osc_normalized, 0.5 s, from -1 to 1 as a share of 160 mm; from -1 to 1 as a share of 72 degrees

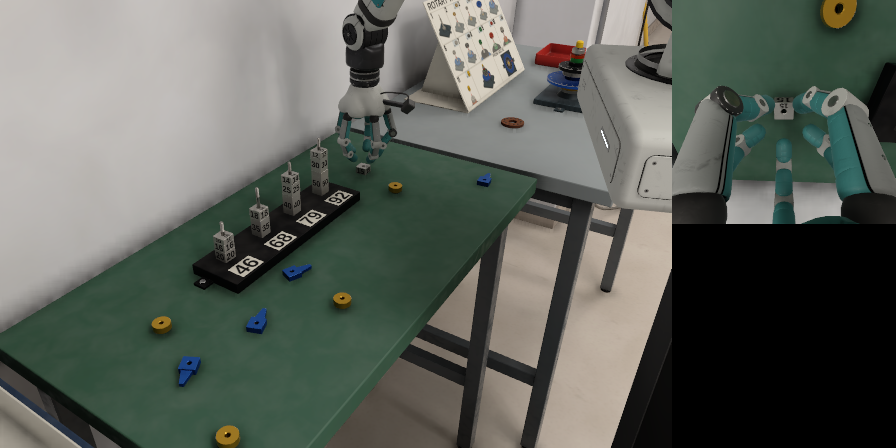R 510 -417 50, 0 0 -100, 95 31 0, 41, tips 0 -28 147, 27 -9 147, 17 24 147, -17 23 147, -27 -9 146. Base. Camera 295 741 599, 20 -83 -53, -97 -22 -2

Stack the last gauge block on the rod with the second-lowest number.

[-0.001, 0.002, -0.179, 0.001, -0.002, -0.007, 0.48, 0.000, 0.000, 0.000, 0.000, 0.000, 0.000, 0.000, 0.000, 0.000, 0.000, 0.000, 0.000, 0.000, 0.000, 0.000, 0.000, 0.000, 0.000]
